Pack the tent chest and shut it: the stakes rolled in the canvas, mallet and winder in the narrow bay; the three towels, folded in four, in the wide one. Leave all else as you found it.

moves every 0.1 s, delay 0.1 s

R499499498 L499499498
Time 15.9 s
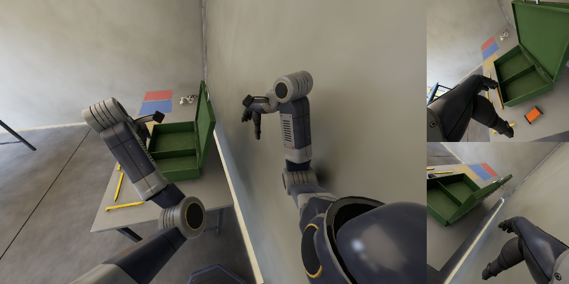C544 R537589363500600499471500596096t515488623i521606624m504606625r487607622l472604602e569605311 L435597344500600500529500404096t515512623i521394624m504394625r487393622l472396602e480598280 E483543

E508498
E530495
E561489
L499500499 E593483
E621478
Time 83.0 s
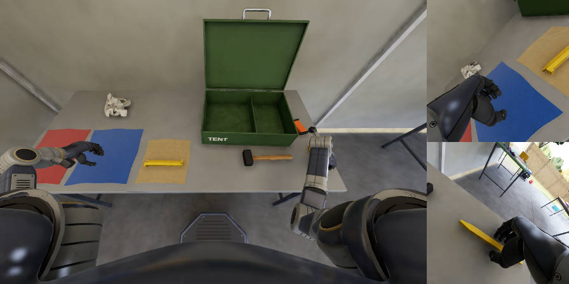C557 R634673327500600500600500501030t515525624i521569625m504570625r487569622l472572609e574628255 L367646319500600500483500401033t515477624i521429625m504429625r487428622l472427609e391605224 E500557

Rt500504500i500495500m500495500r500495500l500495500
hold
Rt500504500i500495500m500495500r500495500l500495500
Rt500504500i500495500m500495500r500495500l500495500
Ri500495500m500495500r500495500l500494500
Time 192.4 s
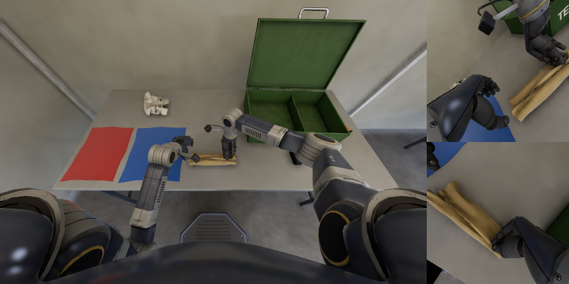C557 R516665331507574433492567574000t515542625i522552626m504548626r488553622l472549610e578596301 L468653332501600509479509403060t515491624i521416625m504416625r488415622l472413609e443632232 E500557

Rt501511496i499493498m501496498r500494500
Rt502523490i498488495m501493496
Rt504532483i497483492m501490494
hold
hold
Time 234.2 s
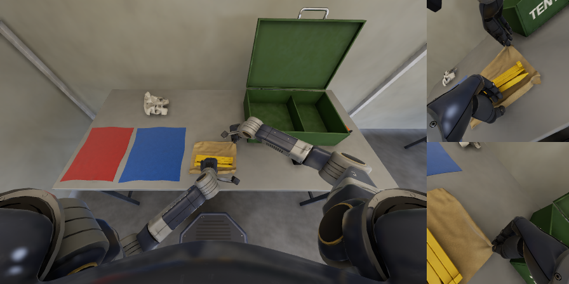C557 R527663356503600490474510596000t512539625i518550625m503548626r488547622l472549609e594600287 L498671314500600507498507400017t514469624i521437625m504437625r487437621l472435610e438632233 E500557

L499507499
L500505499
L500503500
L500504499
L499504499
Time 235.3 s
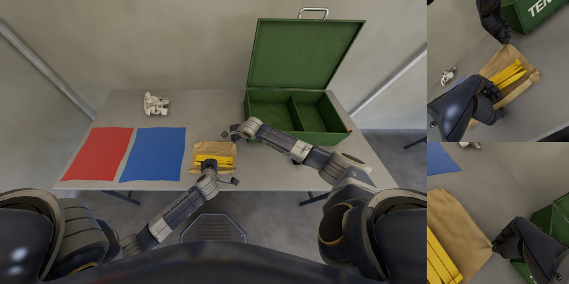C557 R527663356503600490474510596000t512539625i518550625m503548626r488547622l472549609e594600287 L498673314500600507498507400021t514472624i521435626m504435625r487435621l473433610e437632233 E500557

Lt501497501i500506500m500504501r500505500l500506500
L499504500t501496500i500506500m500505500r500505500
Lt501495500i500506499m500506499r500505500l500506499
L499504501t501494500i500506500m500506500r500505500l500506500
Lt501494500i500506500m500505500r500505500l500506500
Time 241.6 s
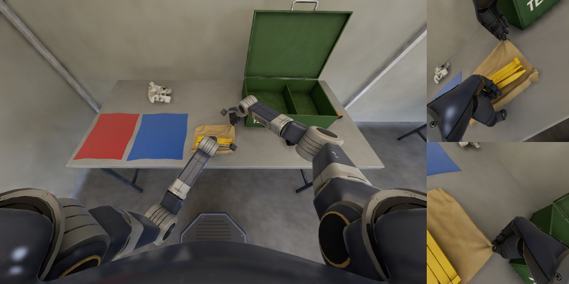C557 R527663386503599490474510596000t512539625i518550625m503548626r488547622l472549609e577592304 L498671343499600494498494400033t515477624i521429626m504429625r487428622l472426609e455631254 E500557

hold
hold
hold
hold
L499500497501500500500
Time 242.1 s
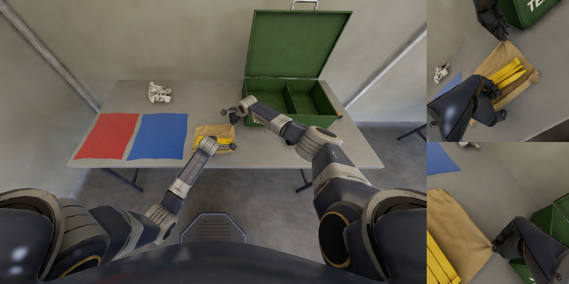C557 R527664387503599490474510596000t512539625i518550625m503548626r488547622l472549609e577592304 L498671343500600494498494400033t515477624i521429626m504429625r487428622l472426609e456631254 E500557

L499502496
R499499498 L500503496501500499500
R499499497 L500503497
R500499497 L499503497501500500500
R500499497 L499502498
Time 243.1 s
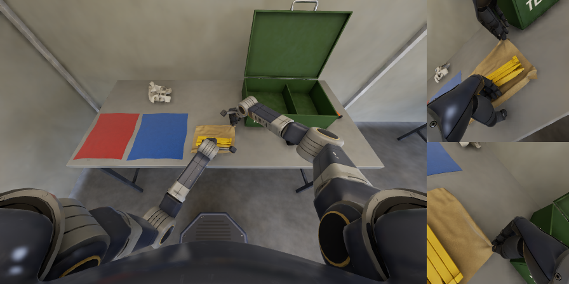C557 R527664386503599490474510596000t512539625i518550625m503548626r488547622l472549609e578592303 L498673342500600496498496400033t515477624i521430626m504429625r487428622l472426609e454632252 E500557

hold
R499499496 L499501496
R499499493 L499501493i500498500
R500499490 L500501490
R500499488 L500501487
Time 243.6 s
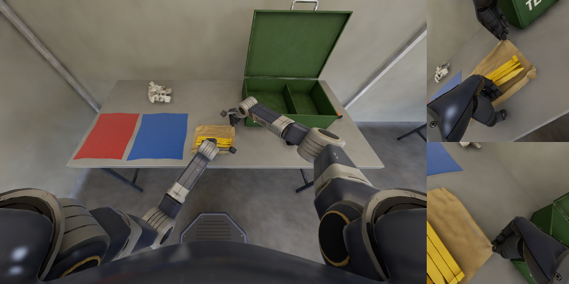C557 R527664384503599490474510596000t512539625i518550625m503548626r488547622l472549609e580593302 L498673340500600496498496400034t515477624i521428625m504428625r487428622l472426609e453632251 E500557

R499499486 L499501486
R499499485 L499501485i500501500
R500499484 L499501484
R499500484 L499501483i500502500
R499499484e508501494 L499501483
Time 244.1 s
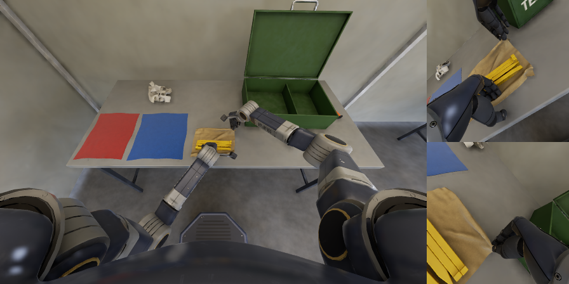C557 R527663376503599490474510596000t512539625i518550625m503548626r488547622l472549609e585596298 L498673333500600496498496400035t515477624i521427625m504428625r487428622l472426609e450633246 E500557

R499499483e509501494 L500501483
R500499483 L499501483
R500500484 L499501483i499502500
R499500485 L499501484
R499499486 L500501485
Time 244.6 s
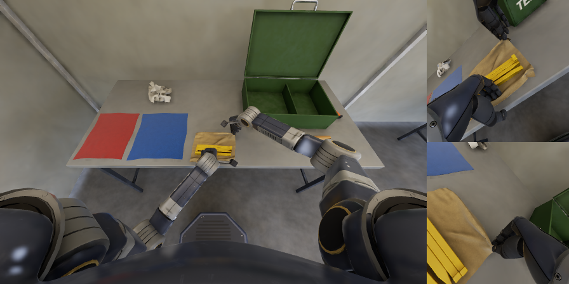C557 R527663368503600490474510596000t512539625i518550625m503548626r488547622l472549609e589597294 L498673325500600496498496400034t515477624i521429625m504428625r487428622l472426609e446633241 E500557

R499499487 L499501487m500501499
R499500488 L499501488
R500500491 L499501490i501501500m500501500
R500499493 L500501492
Lm500500501
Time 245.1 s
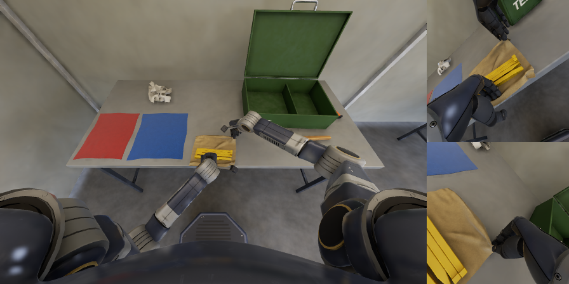C557 R527663363503599490474510596000t512539625i518550625m503548626r488547622l472549609e592599291 L498673320500600496498496400033t515477624i521429626m504429625r487428622l472426609e443633238 E500557

hold
Li500500499
Lm500499500
R499499499 L499501498
L499501496
L500501495i500499501
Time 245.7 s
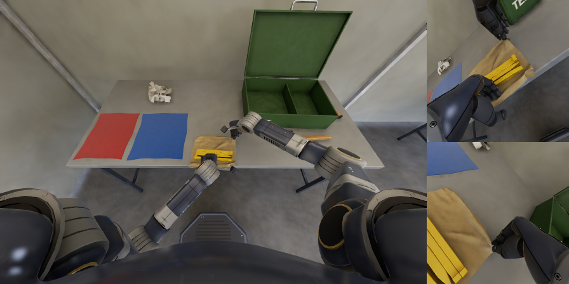C557 R526663362503599490474510596000t512539625i518550625m503548626r488547622l472549609e592599291 L498673319500600496498496400033t515477624i521429625m504429625r487428622l472426609e443633238 E500557

L500501494
R500500499 L499500495
L499498496500498500500
L499495497500496500500t500501500r500499500l500499500
L500495499502497500500
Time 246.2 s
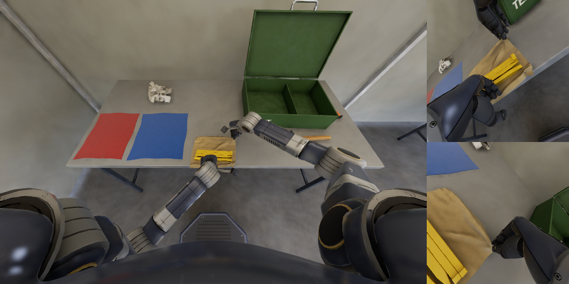C557 R526663362503599490474510596000t512539625i518550625m503548626r488547622l472549609e592599291 L498672317500600496501496400034t515478624i521428626m504428625r487428622l472426609e442633237 E500557

L500497499506500500500t500503500i500497500m500497500r500497500l500497500
L499500498511501500500
L498501497515502500500t500504500i500496500m500496500r500496500l500497500
L498502497517502500500r500497500l500497500
L499502498518502500500t500504500i500497500m500497500r500497500l500497500
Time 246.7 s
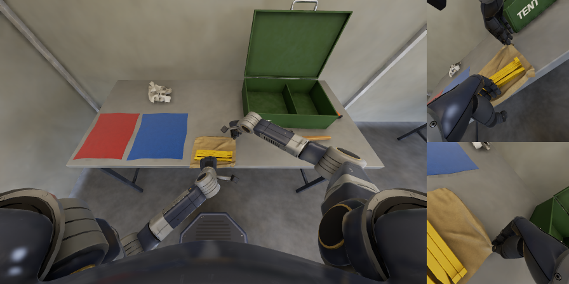C557 R527663362503599490474510596000t512539625i518550625m503548626r488547622l472549609e592599291 L497672317500599514499514401041t515481624i521425626m504425625r487424622l472423609e438632233 E500557

L500502498517501499500r500497500l500497500
L499503498515500499500t501504500i500497500m500497500r500497500l500497500
L499503498514500500500
L500503498514500500500t500503500i500497500m500497500r500497500l501497500
L500504498515500499500r500498500
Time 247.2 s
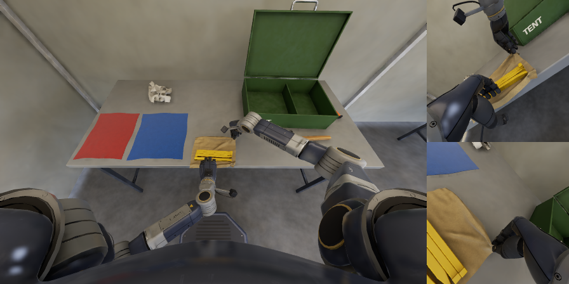C557 R527663362503599490474510596000t512539625i518550625m503548626r488547622l472549609e592599291 L497673318501589545498545411050t515486624i521421626m504420626r487420622l472418609e430630228 E500557

L499504499515500499500i500498500r500498500
L500504499514500500500t500501500
L500504500514500500500
L500504502515500499500
L500504504516500499500
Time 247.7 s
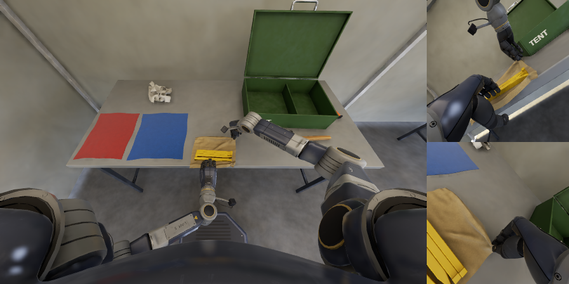C557 R527663362503599490474510596000t512539625i518550625m503548626r488547622l472549609e592599291 L497675319501574568499568426053t515487624i521419626m504419626r487418622l473416609e430630230 E500557

L500503506512500500500
L500501507507500500500
L499500507
L499499507501500500500
L499499506
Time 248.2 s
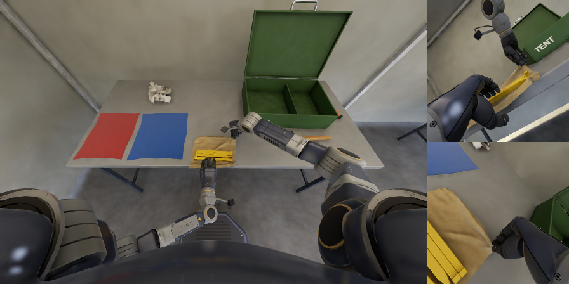C557 R527663362503599490474510596000t512539625i518550625m503548626r488547622l472549609e592599291 L497675323501565576499576436053t515488624i521419626m504419626r487418622l473416609e433631232 E500557

L500499505
hold
hold
hold
L499499500
L499498501
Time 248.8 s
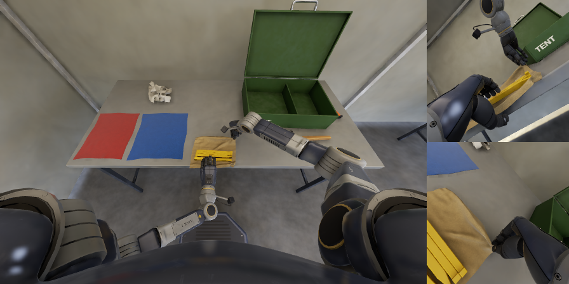C557 R527663362503599490474510596000t512539625i518550625m503548626r488547622l472549609e592599291 L497675325501565576498576435053t515488624i521419626m504419626r487418622l473416609e434631232 E500557

L500496501
L500494500
L499492499
L499490499
L499490499
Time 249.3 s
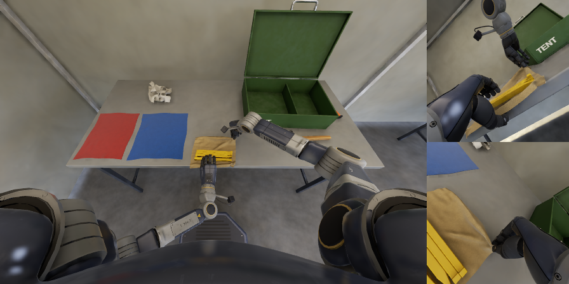C557 R527663362503599490474510596000t512539625i518550625m503548626r488547622l472549609e592599291 L497672325501565576498576435053t515488624i521419626m504419626r487418622l473416609e433631231 E500557

L500490499
L500491500
L500492501499500500500
L500494501498500500500
L500496501498500500500
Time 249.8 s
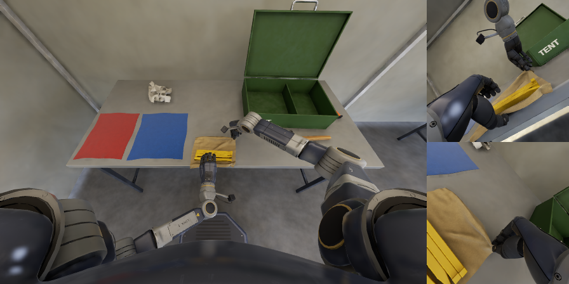C557 R527663362503599490474510596000t512539625i518550625m503548626r488547622l472549609e592599291 L497668326501566576498576434053t515488624i521419626m504419626r487418622l473416609e432631231 E500557

hold
hold
hold
L500500499499500500500t500499500i500501500m500501500r500501500l500501500
Lt500497500i500503500m500503500r500503500l500503500
L499500500499500500500t500494500m500502500r500506500l500506500
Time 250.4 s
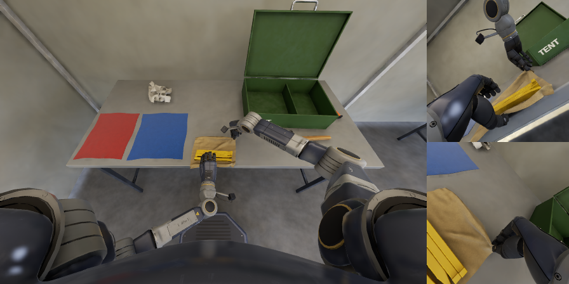C557 R527663362503599490474510596000t512539625i518550625m503548626r488547622l472549609e592599291 L498667326501567574499574433053t515487624i521419626m504419626r487419622l473417609e432630230 E500557

L499501500499500500500t500497500i500503500m500503500r500503500l500502500
L499501500498500500500t500497500r500506500l500506500
L500501500t501492499i500505499m500504499r500505500
L500501500499500500500t500499500i500501500m500501500l500505500
L500501499499500500500t500494499i500504499m500502499r500503500l500503500
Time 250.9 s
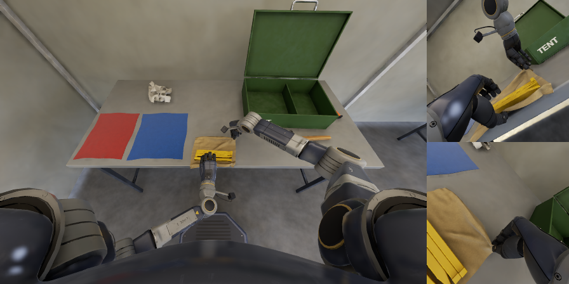C557 R527663362503599490474510596000t512539625i518550625m503548626r488547622l472549609e592599291 L497668326501569572498572431043t515482624i521423625m504423625r487426622l473424609e432630230 E500557

L499501498499500500500t499499500i500502500m500503500
L499502498499500500500t500497500i500505500m500505500r500504500l500503500
L500502498499500500500t500498501l500503500
L500501498499500500500t500497500i500504500m500504500r500505500l500504500
L500501497499500500500t500497500i500504500m500505500l500503500
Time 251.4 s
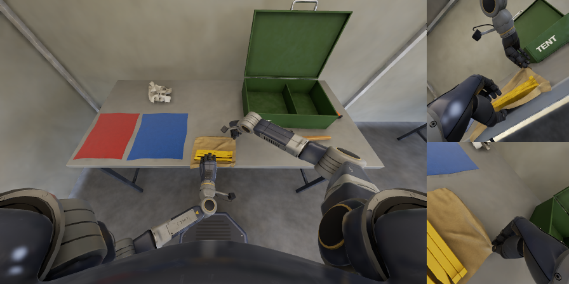C557 R527663362503599490474510596000t512539625i518550625m503548626r488547622l472549609e592599291 L497669326501571571498571429032t515477624i521429625m504429625r487431622l473429609e432630230 E500557

L500501497499500499500t500496500i500504500r500505500l500505500
L499501497499500499500i500504500m500504500r500503500
L499502497499500500500t500497500i500504500m500505500r500505500l500505500
L500502498499500500500t500496500i500504500
L500501498499500500500t500496500i500504500m500505500r500505500l500505500
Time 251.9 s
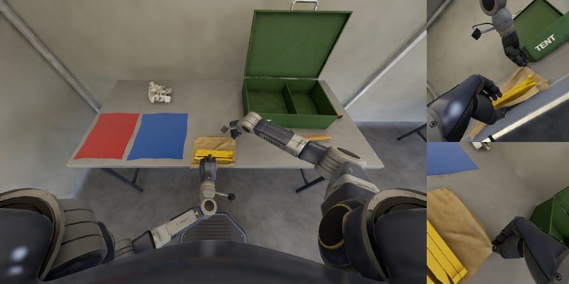C557 R527663362503599490474510596000t512539625i518550625m503548626r488547622l472549609e592599291 L497670325502572569499569428023t515472624i521435625m504435625r487437622l473435609e431630230 E500557

L500501497499500500500t500496500i500504500m500505500
L500501497499500500500t500496500i500504500m500505500r500504500l500505500
L500501497499500500500t500496500i500504500m500505500
L499501498499500500500t500496500i500505500m500505500r500506500l500506500
L499501498499500500500t500496500i500505500m500505500r500506500l500506500
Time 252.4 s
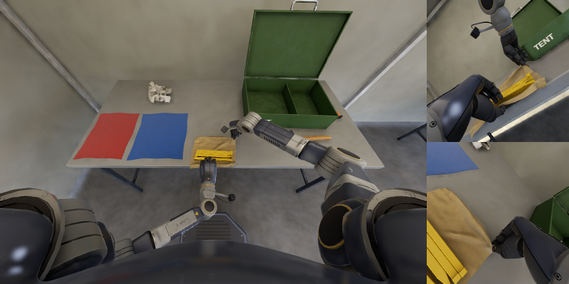C557 R527663362503599490474510596000t512539625i518550625m503548626r488547622l472549609e592599291 L497671323502574568499568426009t515466624i521441625m504443625r487443622l472442609e431630230 E500557

Lt500496500i500505500m500505500r500506500l500506500
L500500498t500496500i500505500m500505500r500506500l500506500
L500500499t499495500i500505500m500505500
Lt499495500i500505499m500505500
Lt500495500i500506499
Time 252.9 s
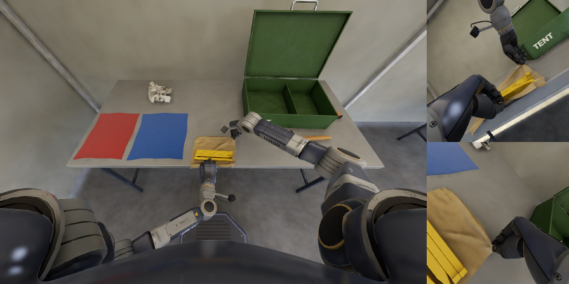C557 R527663362503599490474510596000t512539625i518550625m503548626r488547622l472549609e592599291 L497672323502574567499567426000t515461625i521447626m504450626r487452622l472450610e431630229 E500557

Lt500493499
Lt501492497m500503498
Lt501484494i498509497m501505497
Lt502477490i498513494m501507496
Lt503476491
hold
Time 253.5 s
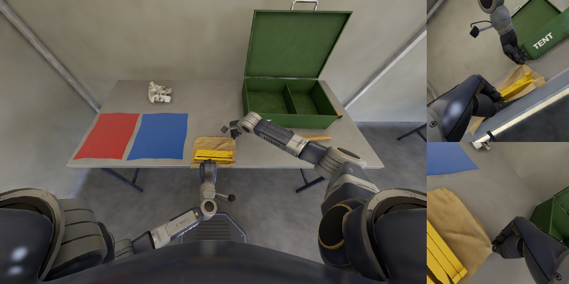C557 R527663362503599490474510596000t512539625i518550625m503548626r488547622l472549609e592599291 L497672323502574567499567426000t515460625i521448626m504452626r487453622l472451610e431630229 E500557

hold
hold
Lt502479491
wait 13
R500499500497499499500 L499497501496500501500
R499499500495498498500 L499494503492500501500t503477490i498516494m501508496
R499499501493497498500t505529488i501484494e494488513 L499492504489500500500
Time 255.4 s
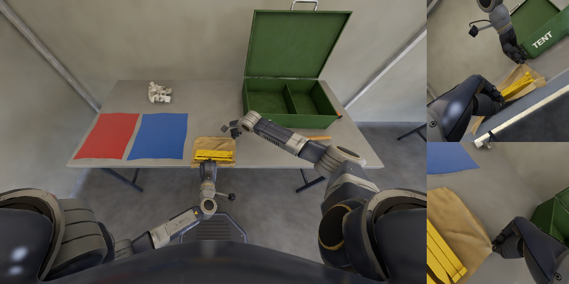C557 R527663362504599486473514595000t512539625i518550625m503548626r488547622l472549609e591598293 L497671324501578563498563422000t515457625i523447626m504452626r487453622l472451610e431630229 E500557

R499499501492496498500 L500492505487500500500
R499498501491496497500 L500492508487500500500t501476490
R499499501491497497500t504528488 L500494509487500500500t501476489
R499499502492497497500i499484493 L500495510486500500500
R499500501492497497500 L500496511486500500500
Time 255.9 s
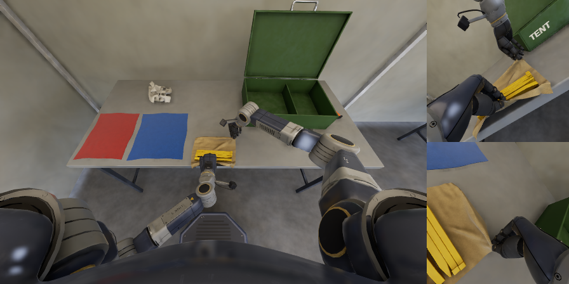C557 R526663363511595471468531590000t514541625i520551626m503548626r488547622l472549609e585593300 L497668328501591541499541409000t517457625i526449626m505452626r487453622l472451610e436631231 E500557

R499499500492497497500t504527489 L500497511486500501500
R499499500493498497500 L500497511487500501500
R500499501494498497500 L500497511489500500500
R500498501494498498500 L499499511489500500500
R499498501494499498500 L499499511489500500500
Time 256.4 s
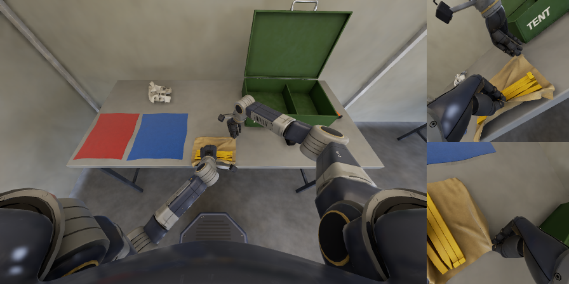C557 R527663363517590459466544583000t513541625i520552626m503548626r488547622l472549609e578590304 L497667333500598519498519402000t517457624i526449626m505452626r487453622l472451610e444633239 E500557

R499499500495499498500 L500499512490501500500
R499499500497499498500 L500499512491500500500
L499499511492500501500
R499499499499500500500 L499499511492500501500
L500500511491500500500
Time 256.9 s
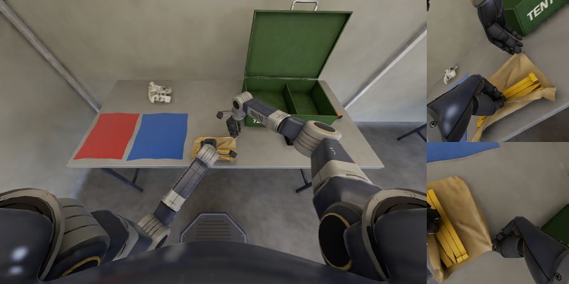C557 R526663363519587454466550580000t513541625i520552626m503548626r488547622l472549609e575589306 L497667339500600501498501400000t517456624i526449626m505452626r487453622l472451610e452632249 E500557

R500499499 L500500512492500500500
L500500512492500500500
L500500511493500500500
L499501510494500500500
L499501507495500500500
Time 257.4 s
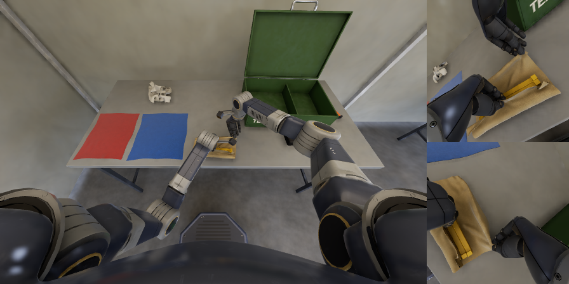C557 R526663363519587454466550580000t513541625i520552626m503548626r488547622l472549609e574589306 L497668345500599486498486401000t517456624i526449626m505452626r487453622l472451610e458630259 E500557

L500500505496500500500
hold
hold
L499499499
hold
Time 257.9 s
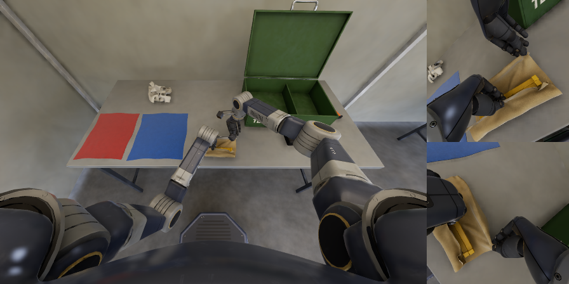C557 R526663363519587454466550580000t513541625i520552626m503548626r488547622l472549609e575589306 L497668347500599483498483402000t517456624i526449626m505452626r487453622l472451610e459629262 E500557

hold
hold
hold
hold
hold
